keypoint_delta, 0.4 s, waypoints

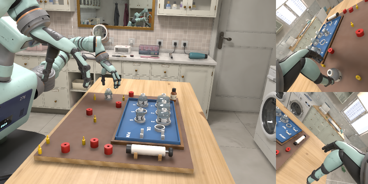R -154 148 488, 0 100 0, 98 0 -18, 81, tips 13 -10 103, 18 89 104, 3 90 105. L -120 330 1031, 1 100 0, -84 1 55, 60, tips 13 -3 105, 18 -75 105, 3 -76 106. Base. Camera 425, 1 33 94, 100 -4 0

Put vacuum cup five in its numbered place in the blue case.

R501501500 L493505505495500503503501499t500500500i500500500m500500500 B500500500
